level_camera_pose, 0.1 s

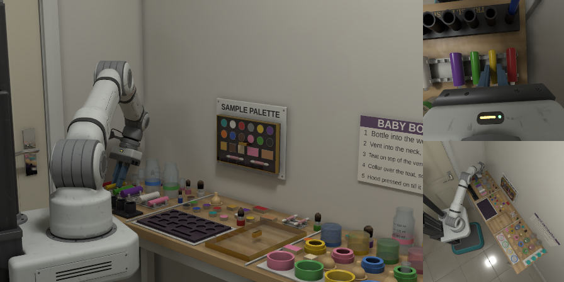R -319 580 2039, -29 91 -30, -72 0 69, 14. Base. Camera 613, 0 21 98, 100 0 0
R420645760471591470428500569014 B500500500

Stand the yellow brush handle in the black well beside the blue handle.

R421639760478595479426498567000
